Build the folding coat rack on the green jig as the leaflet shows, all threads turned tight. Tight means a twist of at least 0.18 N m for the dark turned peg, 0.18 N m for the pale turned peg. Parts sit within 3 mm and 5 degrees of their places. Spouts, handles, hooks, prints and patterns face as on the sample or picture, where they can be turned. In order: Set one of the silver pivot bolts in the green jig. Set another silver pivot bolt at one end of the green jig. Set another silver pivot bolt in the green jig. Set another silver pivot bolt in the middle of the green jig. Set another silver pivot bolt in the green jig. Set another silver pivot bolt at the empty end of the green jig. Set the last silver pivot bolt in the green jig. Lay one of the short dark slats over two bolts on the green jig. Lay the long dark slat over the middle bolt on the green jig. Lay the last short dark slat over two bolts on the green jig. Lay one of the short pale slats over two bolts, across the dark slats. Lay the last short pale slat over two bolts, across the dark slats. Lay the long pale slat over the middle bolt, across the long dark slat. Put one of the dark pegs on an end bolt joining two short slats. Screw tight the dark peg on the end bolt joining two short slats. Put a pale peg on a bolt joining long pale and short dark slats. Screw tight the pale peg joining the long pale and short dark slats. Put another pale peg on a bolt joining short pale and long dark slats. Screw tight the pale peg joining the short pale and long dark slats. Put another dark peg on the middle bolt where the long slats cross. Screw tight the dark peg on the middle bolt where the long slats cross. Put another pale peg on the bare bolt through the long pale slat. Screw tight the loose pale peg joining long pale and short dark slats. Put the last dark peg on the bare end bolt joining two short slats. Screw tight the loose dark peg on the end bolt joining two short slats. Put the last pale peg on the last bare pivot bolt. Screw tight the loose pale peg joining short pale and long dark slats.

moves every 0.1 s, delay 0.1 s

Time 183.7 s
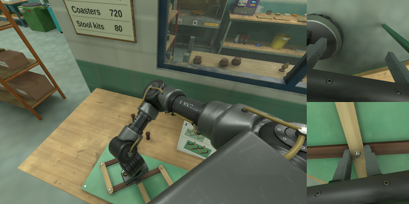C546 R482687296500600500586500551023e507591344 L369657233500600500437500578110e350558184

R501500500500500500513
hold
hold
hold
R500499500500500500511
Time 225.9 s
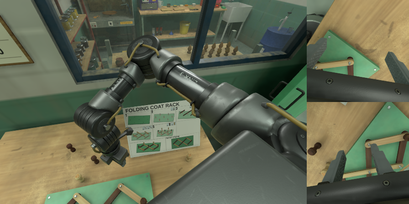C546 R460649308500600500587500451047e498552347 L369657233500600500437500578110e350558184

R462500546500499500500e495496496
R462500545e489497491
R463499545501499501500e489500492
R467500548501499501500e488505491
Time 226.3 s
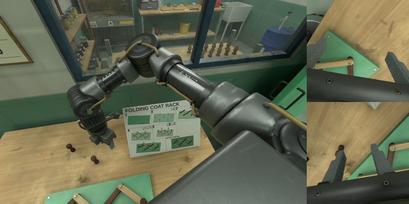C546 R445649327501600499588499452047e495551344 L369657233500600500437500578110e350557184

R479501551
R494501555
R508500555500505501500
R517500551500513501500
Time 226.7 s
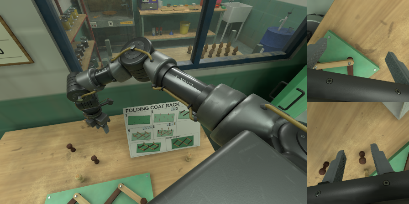C546 R438649346500600500588500453047e493553343 L369657233500600500437500578110e351558184

R522500548501518500500
R524500546501517500500
R529500544501514500500
R537500541500511500500
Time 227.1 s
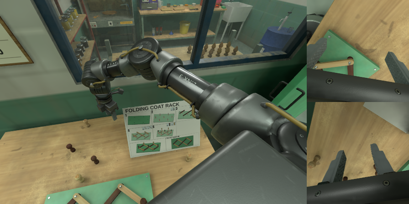C546 R446649366500600500576500436047e499555347 L369657233500600500437500578110e350558184

R545500537500509500500
R549500534500509500500
R551500531500509500500e541494520
R551500531500510500500
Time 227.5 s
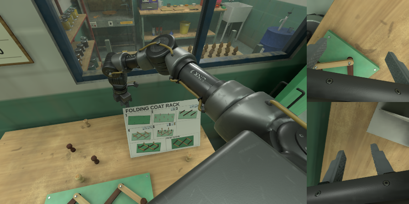C546 R466649383500600500565500424047e518554358 L369657233500600500437500578110e350558184

R549499530500510500500
R550500529500509500500
R553500526500507500500
R556500521500502500500
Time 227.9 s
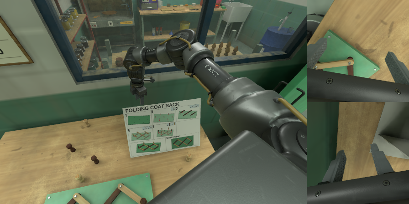C546 R484649394499600500555500417047e530553362 L369657233500600500437500578110e350558184

R557500517
R557500516500498499500
R557499515500498499500e539493502
R556499515500497500500e541494501
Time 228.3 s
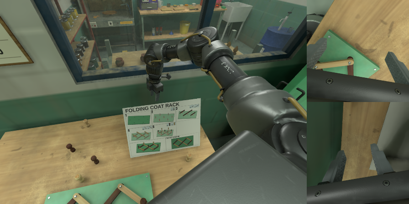C546 R507649402500600500554500416047e548552365 L369657233500600500437500578110e350558184

R549511512e534505500
R536531509500498500500e518522500
R521545506500498500500e504535500
R509549503500498500500e495538499
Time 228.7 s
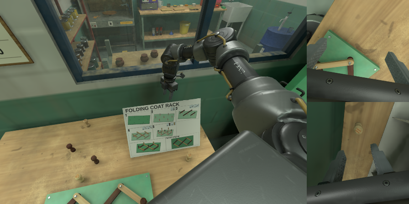C546 R528657407500600500557500418047e561559365 L369657233500600500437500578110e350558184

R502541501
R500528500501499499500
R500515500
R500507499
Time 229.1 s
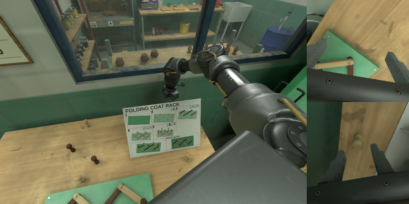C546 R529671407500600499559500419047e558567364 L369657233500600500437500578110e350558184

hold
hold
hold
R497506499
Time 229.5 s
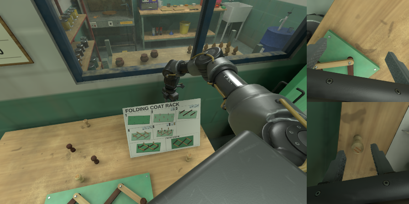C546 R529673407500600500559500419047e557569364 L369657233500600500437500578110e350558184

R495512498500500501500
R495520498
R498522500
R499520500
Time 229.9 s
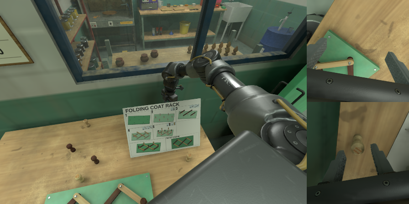C546 R528679407499600500559500419047e554574363 L369657233500600500437500578110e350558184

R500514500
R500507500
hold
hold
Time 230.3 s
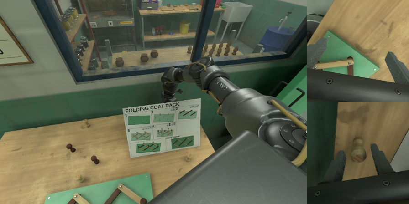C546 R528684407499600500559500419047e553578362 L369657233500600500437500578110e350558184

R500500500500500500460
R500500500500500500460
R500500500500500500460
R500500500500500500463
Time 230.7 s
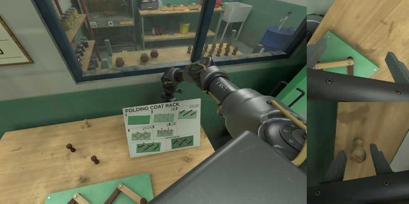C546 R528684407499600500559500419037e552578362 L369657233500600500437500578110e350558184

hold
hold
hold
hold
R500491500
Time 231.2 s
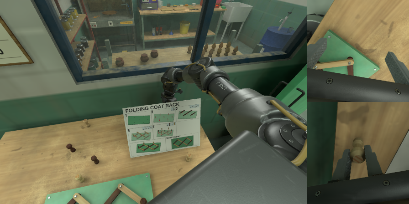C546 R528684407499600500559500419025e552578362 L369657233500600500437500578110e350558184

R499482499
R494469497500501500500
R486461495
R472460491500501500500
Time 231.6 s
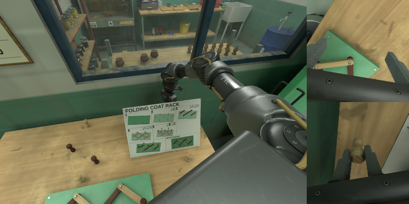C546 R526675406499600500558501419025e555572363 L369657233500600500437500578110e350558184

R460467487499502499500
R449477484e469485500
R445487482500502500500
R444494481
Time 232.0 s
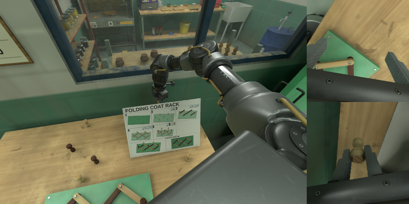C546 R509663401500600500557500418025e550563365 L369657233500600500438500578110e350557184

R445497482500502500500
R444500482
R443501481500502500500
R444500481
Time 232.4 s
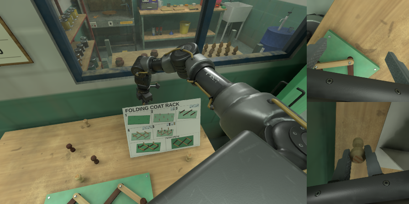C546 R483662393500600500554500416025e527565361 L369656233500600500437500578110e350557184

R444499481500502500500
R445499480
R447500478
R451500471
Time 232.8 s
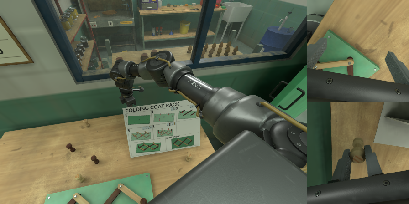C546 R463661386500600500553500415025e511567354 L369657233500600500437500578110e350557184

R456500464500499501500
R465500462501492501500
R474500461500482500500e488492490
R482499464500470500500
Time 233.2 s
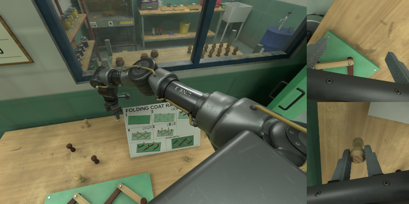C546 R445662369500600500562501422025e495568343 L369657233500600500437500578110e350558184

R489499466500463500500
R497500464500459500500
R505500460500458500500
R513500458499458500500
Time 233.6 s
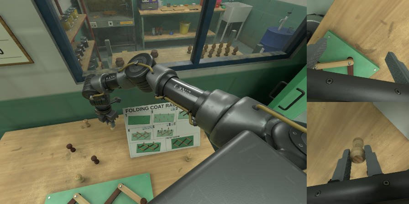C546 R443662354500600501594500467025e496563345 L369657233500600500437500578110e351558184

R518500458499459500500
R522499460500459500500e510484508
R525500462500459500500e508483506
R525500467500459500500
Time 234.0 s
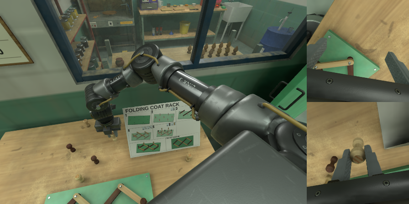C546 R449662340499600501598501518025e499559347 L369657233500600500437500578110e350558184

R524500472499459500500
R525500475499458499500
R526500476500458499500e506497504
R526500476500459500500e507501504
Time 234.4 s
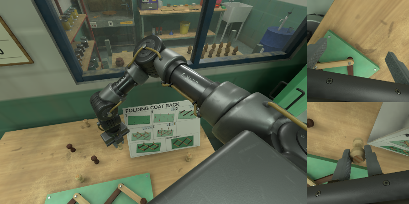C546 R461662327500600500566500576025e503553350 L369657233500600500438500578110e350558184

R526500476500459500500e505499503
R526499477500459500500e503497502
R526500477500459500500e506504504
R527500478500459500500e505507504
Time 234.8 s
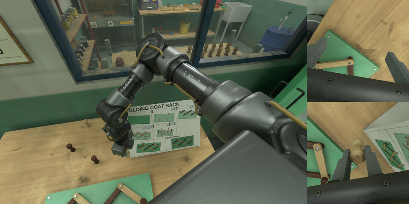C546 R470662318499600500520500598025e504553351 L369657233500600500437500578110e350558184

R527501478500458499500e499504500
R527500478500458500500e496498498
R526500477500459500500
R527500476500459500500e496507499
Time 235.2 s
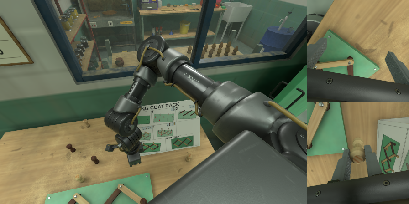C546 R483662308499600500455499589025e504554351 L369657233500600500437500578110e350558184

R527500477500459499500e499516498
R524500480500462499500e498516498
R521500483500467500500e495510497
R516500487500475500500
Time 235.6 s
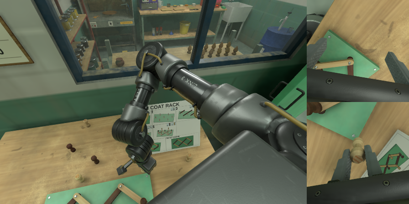C546 R492662299499600500415499553025e503560350 L369657233500600500437500578110e350558184

R511500490500483500500
R505500495500492499500
hold
R500500501500500500500
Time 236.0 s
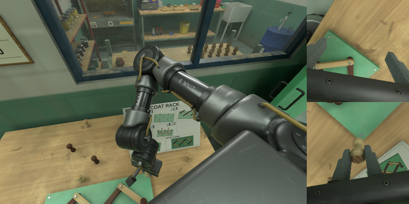C546 R495662297500600500408500540025e502561349 L369657233500600500437500578110e350558184

hold
hold
B497500496
B488500484
